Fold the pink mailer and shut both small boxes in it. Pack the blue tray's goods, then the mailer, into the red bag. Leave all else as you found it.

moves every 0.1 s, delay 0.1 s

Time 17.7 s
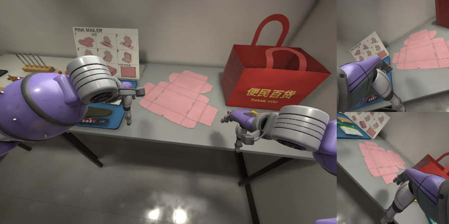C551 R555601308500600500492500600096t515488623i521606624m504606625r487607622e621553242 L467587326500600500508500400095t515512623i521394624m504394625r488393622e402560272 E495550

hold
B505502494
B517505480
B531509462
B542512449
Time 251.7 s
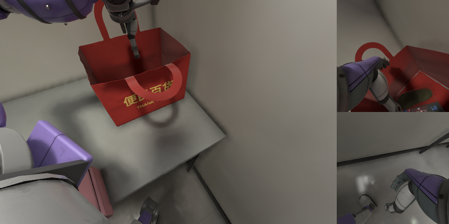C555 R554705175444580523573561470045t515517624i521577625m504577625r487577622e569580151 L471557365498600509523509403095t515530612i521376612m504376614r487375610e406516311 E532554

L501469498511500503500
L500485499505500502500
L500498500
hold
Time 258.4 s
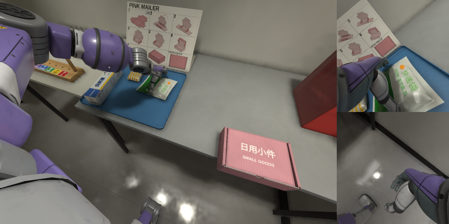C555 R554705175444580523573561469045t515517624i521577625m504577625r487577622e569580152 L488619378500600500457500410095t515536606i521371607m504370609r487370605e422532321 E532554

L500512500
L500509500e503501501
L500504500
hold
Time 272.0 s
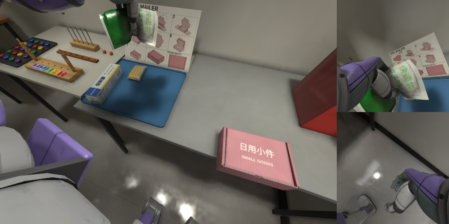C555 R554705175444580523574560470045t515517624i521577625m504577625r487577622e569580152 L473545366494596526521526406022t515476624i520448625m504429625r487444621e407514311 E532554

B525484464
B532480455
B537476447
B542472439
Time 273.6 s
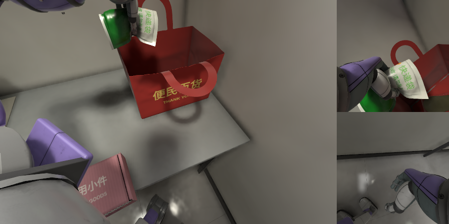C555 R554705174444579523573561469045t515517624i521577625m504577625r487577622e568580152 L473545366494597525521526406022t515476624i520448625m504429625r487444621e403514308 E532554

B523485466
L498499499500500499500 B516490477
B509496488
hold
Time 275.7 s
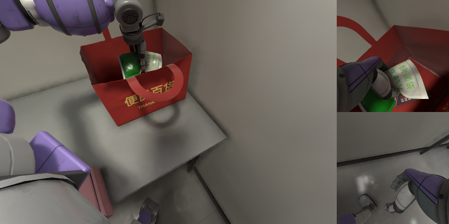C555 R554705175444580523573561470045t515517624i521577625m504577625r487577622e569580151 L475582365505598479521478405022t515476624i520448625m504429625r487444621e412520315 E532554

L499538501492500498500
L499532500
L500528500499500499500
L500527500
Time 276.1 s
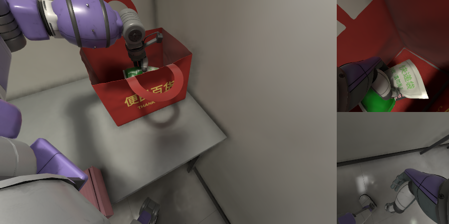C555 R554705174444580523573561469045t515517624i521577625m504577625r487577622e569580151 L475599365507594467521466408022t515476624i520448625m504429625r487444621e415524318 E532554

L500526500
L500524500
L500515500
hold
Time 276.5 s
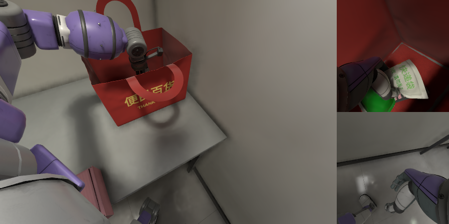C555 R554705174444580523573561469045t515517624i521577625m504577625r487577622e569580151 L475610365508594466520465409022t515476624i520448625m504429625r487444621e418528319 E532554

hold
hold
hold
hold
L499499500
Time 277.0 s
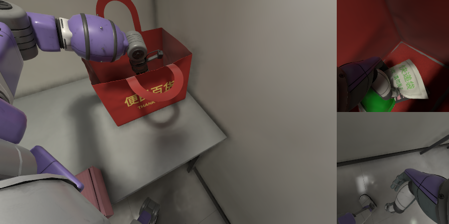C555 R554705174444580523573561470045t515517624i521577625m504577625r487577622e569580151 L475612365508594466520465408022t515476624i520448625m504429625r487444621e418529319 E532554

hold
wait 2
Li501500500
Lt500507502i501491503m500493501r500491502
Lt500531500i502461502m499469498r499461501
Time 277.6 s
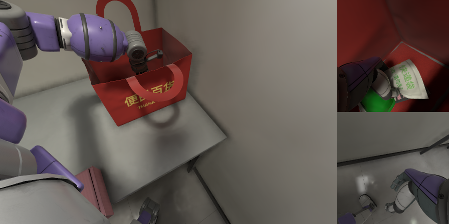C555 R554705175444580523573561470045t515517624i521577625m504577625r487577622e569580151 L475611365508594466520465408022t515476624i521448625m504429625r487444621e418529319 E532554

Lt499550489i500433488m500449488r499439491
Lt501548482i499441482m500454484r501440480
Lt500529484
Lt500512491m500489493
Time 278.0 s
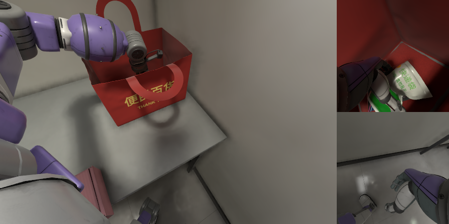C555 R554705175444580523573561470045t515517624i521577625m504577625r487577622e569580151 L475611365508594466520465408095t515524617i522385618m504381616r486384615e418529319 E532554

Li500493495m500495497
Lt500502497
Li500497497
hold
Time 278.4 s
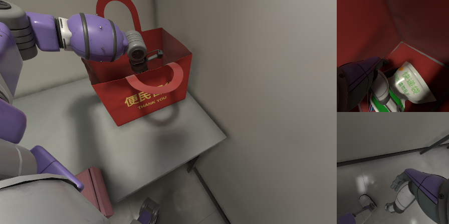C555 R554705175444580523573561470045t515517624i521577625m504577625r487577622e569580151 L475611365508594466520465408095t515536607i521371608m504370609r488369604e418529319 E532554

hold
L497482499t500498502i500503502m500503502r500502502e496491498
L495464498t500492507i500508507m500509507r500508507
L495456497502500501500t500488510i500511510m500513510r500512510
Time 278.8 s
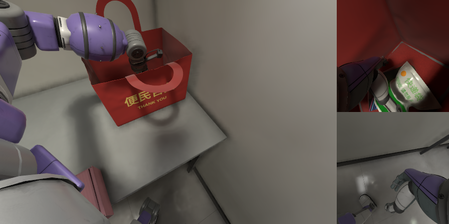C555 R554705174444580523573561469045t515517624i521577625m504577625r487577622e569580151 L474609365508594466521465408095t515536607i521371607m504370609r488370605e417527319 E532554

L496457496503500501500t500489508i500511509m500512509r500512509
L498455498507500502500t500492505i500513509m500512508r500512508
L500457498510500503500i500515508m500512507r500512507
L501457498512500503500t500497502i500515507m500512505r500512505
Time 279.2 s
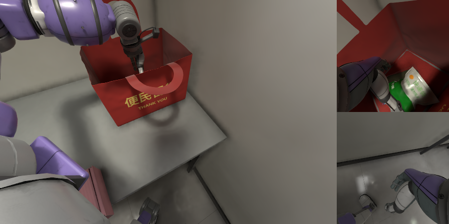C555 R554705175444580523573561470045t515517624i521577625m504577625r487577622e569580151 L473589364506596473521472406095t515523617i521384619m504385621r488384616e411523315 E532554

L501457498513500503500t500497502i500507503m500511502r500511503e494490494
L500456498515500504500t500495503i500503501m500504501r500508501e496488495
L501457497515500504500t500492504i500504500m500504500
L501459497515500504500t500489504m500502500
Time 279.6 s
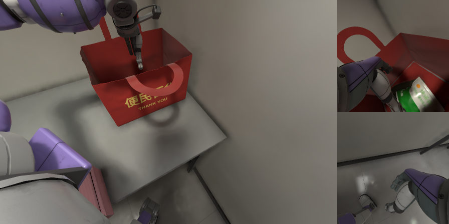C555 R554705175444580523573561470045t515517624i521577625m504577625r487577622e569580152 L473570364502600494522493403095t515518620i521397625m504399625r488399621e408519312 E532554

L501458498516500504500t500495501i500502500
L501457498516500504500t500486503i500509501m500505500
L501460498514500504500t500499501i500499500m500501500
L500476498508500503500t500495501i500499500
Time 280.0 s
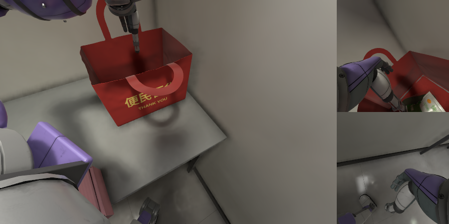C555 R554705175444580523573561470045t515517624i521577625m504577625r487577622e569580151 L473551364496598518522518404089t515507624i521403626m504402625r488400621e407516311 E532554

Lt500502499i500495499m500498500
hold
L500501501500500500500t500502500m500499500
hold
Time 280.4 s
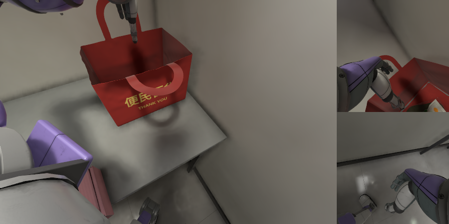C555 R554705174444580523573561469045t515517624i521577625m504577625r487577622e569580151 L473545364494597525521526406088t515505624i521401625m504401625r488400621e407515311 E532554

hold
hold
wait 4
B499501504
B496503511
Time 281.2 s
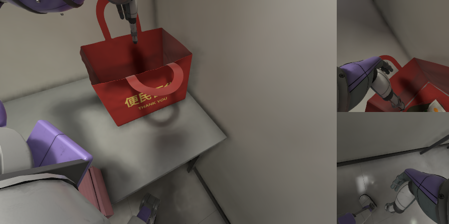C555 R554705175444580523573561470045t515517624i521577625m504577625r487577622e569580151 L473545364494597525521526406090t515506625i521401625m504401625r488400621e407515311 E532554

B494506520
B491508529
B489510536
B486513544
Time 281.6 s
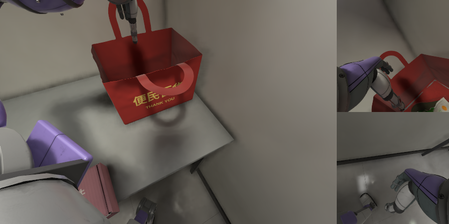C555 R554705174444580523573561470045t515517624i521577625m504577625r487577622e569580151 L473545364494597525522526406090t515506625i521401625m504401625r488400621e407515311 E532554

B484515552
B482516558
B480517563
B478518568
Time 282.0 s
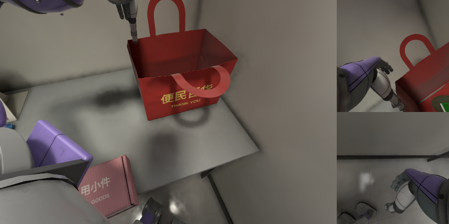C555 R554705174444580523573561469045t515517624i521577625m504577625r487577622e569580151 L473545364494597525522526406090t515506625i521401625m504401625r488400621e407515311 E532554

B477519572
B476520576
B475521579
B474521580
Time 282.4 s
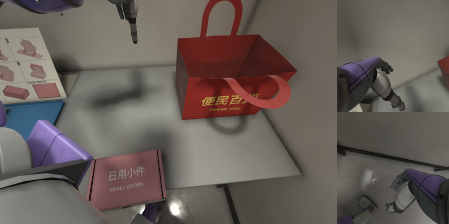C555 R554705174444580523573561469045t515517624i521577625m504577625r487577622e569580151 L473545364494597525521526406090t515506625i521401625m504401625r488400621e407515311 E532554

B474521580
B475521580
B475521580
L501500500 B475521579
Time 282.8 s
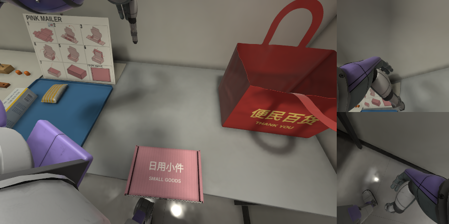C555 R554705175444580523573561469045t515517624i521577625m504577625r487577622e569580152 L473545364494597525521526406090t515506625i521401625m504401625r488400621e407515311 E532554

B476520574
B477520572
B479518566
B482516560
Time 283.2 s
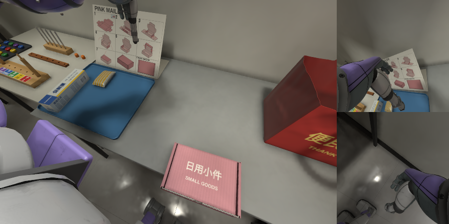C555 R554705175444580523573561469045t515517624i521577625m504577625r487577622e569580152 L473545364494597525521526406090t515506625i521401625m504401625r488400621e407515311 E532554

B483515556
B485513549
B487511540
B490509533
